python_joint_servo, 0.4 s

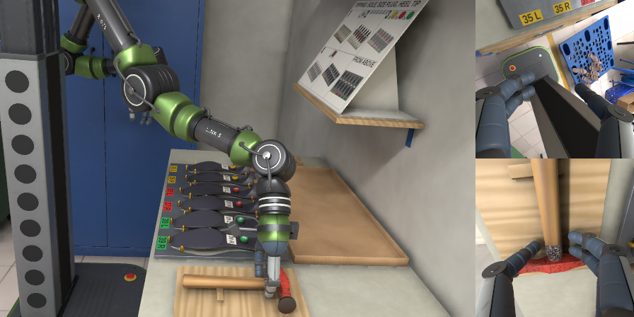R joints 40 36 46 -32 -60 -118, 531 -654 830, 1 5 -100, 1 100 5, 40, tips 0 -30 145, 12 28 147, -12 28 146. L joints -15 -35 138 65 -99 90, 197 26 961, -3 -42 -91, -43 -81 39, 58, tips 0 39 146, 12 -37 147, -12 -37 147. Torso joints 684. Base. Camera 369 -1323 1321, 12 94 -33, 99 -9 9
right.servo_j([0.694, 0.622, 0.809, -0.561, -1.050, -2.061])
right.gripper.move(0.040)
right.move_thumb(0.000, -0.030, 0.145)
right.move_index(0.012, 0.028, 0.147)
right.move_middle(-0.012, 0.028, 0.146)
left.servo_j([-0.268, -0.612, 2.407, 1.135, -1.729, 1.565])
left.gripper.move(0.058)
left.move_thumb(0.000, 0.039, 0.146)
left.move_index(0.012, -0.037, 0.147)
left.move_middle(-0.012, -0.037, 0.147)
torso.move(0.684)
base.move(0.000, 0.000, 0.000)

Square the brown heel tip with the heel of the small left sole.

right.servo_j([0.694, 0.593, 0.965, -0.528, -1.159, -2.134])
right.gripper.move(0.042)
right.move_thumb(0.000, -0.030, 0.146)
right.move_index(0.012, 0.029, 0.146)
left.move_index(0.012, -0.038, 0.147)
